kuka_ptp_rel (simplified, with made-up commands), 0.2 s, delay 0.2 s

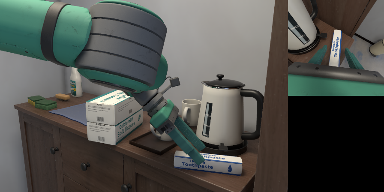R joints -24 81 -110 109 -146 92 115, 365 577 851, 62 31 -72, 45 -89 0, 74. Camera 687 -42 1187, -63 74 -25, 76 65 0

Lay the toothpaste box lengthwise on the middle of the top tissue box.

PTP_REL {A1 0.01, A2 -0.40, A3 -0.32, A4 -1.33, A5 -0.43, A6 -1.11, A7 -0.46}
GRIP(70.8)
